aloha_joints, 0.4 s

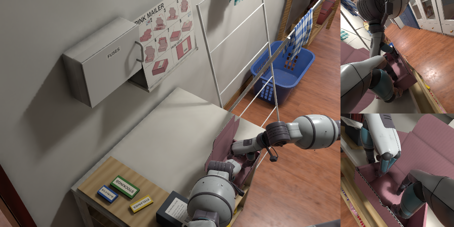R joints 26 37 -41 117 18 -66 29, 550 -97 804, 3 0 -100, 93 38 3, 18, tips 22 31 153, 23 85 155, 9 54 93. L joints 81 45 -104 109 73 -31 -25, 543 32 823, 15 -1 -99, -4 100 -1, 4, tips 22 -41 152, 25 -76 154, 9 -55 79. Torso joints 543. Base. Camera 249 826 2094, 41 -55 -73, -80 -60 0
[1.421, 0.778, -1.808, 1.895, 1.268, -0.538, -0.434, 0.04, 0.022, -0.041, 0.152, 0.025, -0.076, 0.154, 0.009, -0.055, 0.079, 0.451, 0.642, -0.723, 2.050, 0.313, -1.146, 0.514, 0.15, 0.022, 0.031, 0.153, 0.023, 0.085, 0.155, 0.009, 0.054, 0.093, 0.543, 0.000, 0.000, 0.000]

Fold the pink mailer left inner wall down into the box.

[1.411, 0.767, -1.814, 1.868, 1.275, -0.534, -0.456, 0.00, 0.024, -0.054, 0.148, 0.026, -0.062, 0.150, 0.009, -0.056, 0.078, 0.438, 0.641, -0.725, 2.034, 0.289, -1.110, 0.515, 0.24, 0.024, 0.020, 0.155, 0.023, 0.085, 0.155, 0.009, 0.054, 0.093, 0.541, 0.000, 0.000, 0.000]
